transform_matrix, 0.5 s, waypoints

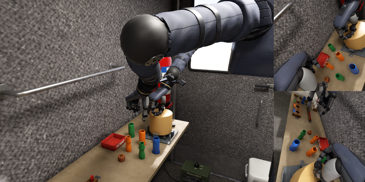R 456 18 913, -1 0 -100, 47 88 0, 10, tips 14 29 124, 16 64 125, 7 43 72, -10 40 63, -21 39 58. L 424 223 977, 0 0 -100, -92 39 0, 29, tips 15 -17 124, 15 -77 125, 6 -44 74, -10 -40 66, -21 -39 60. Base. Camera -20 852 1305, 57 -78 -27, -81 -58 -2
right matrix: -0.885 0.466 -0.008 0.456 0.466 0.885 0.001 0.018 0.008 -0.003 -1.000 0.913; gripper: 0.010; thumb: 0.014 0.029 0.124; index: 0.016 0.064 0.125; middle: 0.007 0.043 0.072; ring: -0.010 0.040 0.063; little: -0.021 0.039 0.058
left matrix: -0.392 -0.920 0.001 0.424 -0.920 0.392 -0.001 0.223 0.001 -0.001 -1.000 0.977; gripper: 0.029; thumb: 0.015 -0.017 0.124; index: 0.015 -0.077 0.125; middle: 0.006 -0.044 0.074; ring: -0.010 -0.040 0.066; little: -0.021 -0.039 0.060
base: 0.000 0.000 0.000

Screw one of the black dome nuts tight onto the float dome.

right matrix: -0.066 0.998 0.000 0.460 0.998 0.066 0.000 0.017 0.000 0.000 -1.000 0.914; gripper: 0.000; thumb: 0.017 0.043 0.120; index: 0.018 0.050 0.121; middle: 0.007 0.043 0.066; ring: -0.009 0.040 0.059; little: -0.020 0.039 0.053
left matrix: -0.392 -0.920 0.001 0.423 -0.920 0.392 0.000 0.223 0.000 -0.001 -1.000 0.977; middle: 0.007 -0.043 0.075
